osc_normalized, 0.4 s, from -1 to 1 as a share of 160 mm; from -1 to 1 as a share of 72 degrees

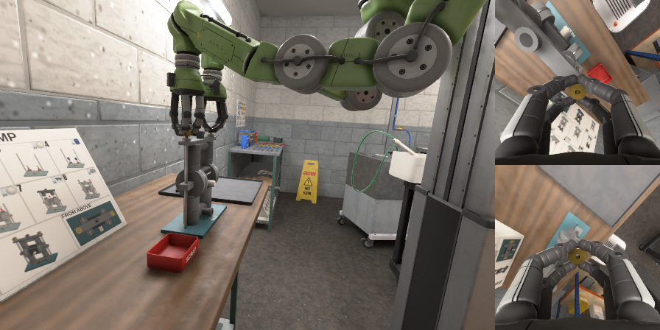R 575 -151 280, -1 0 -100, -82 -58 1, 1, tips 19 -9 145, 18 9 145, -18 8 145, -18 -9 145. L 581 38 279, 0 0 -100, -71 70 0, 0, tips 19 7 145, 18 -7 145, -18 -9 145, -18 9 145. Base. Camera 334 649 318, 14 -97 -18, -99 -15 6

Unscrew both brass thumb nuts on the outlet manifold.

[-0.001, -0.001, 0.001, 0.003, 0.004, 0.665, 1.00, 0.000, 0.000, 0.000, 0.000, 0.000, 0.000, 0.000, 0.000, 0.000, 0.000, 0.000, 0.000, -0.002, -0.005, 0.001, -0.001, 0.000, 0.665, 1.00, 0.000, 0.000, 0.000, 0.000, 0.000, 0.000, 0.000, 0.000, 0.000, 0.000, 0.000, 0.000, 0.000, 0.000, 0.000]
